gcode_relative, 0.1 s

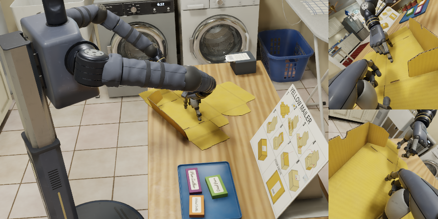R 556 -40 13, 0 1 -100, 3 100 1, 73, tips 15 -14 121, 15 104 124, 6 43 74, -10 40 66, -21 39 60. L 561 141 43, 0 -25 -97, -28 93 -24, 33, tips 15 -13 109, 15 -80 111, 6 -43 74, -10 -40 66, -21 -39 60. Base. Camera -311 -1394 1084, 40 74 -55, 86 -51 -7

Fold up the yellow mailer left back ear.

T1 G91 G1 X0.0 Y0.0 Z0.0 A0.0 B0.0 C0.0 S58.0
T2 G91 G1 X14.2 Y5.7 Z-6.0 A0.5 B-0.3 C0.1 S33.5
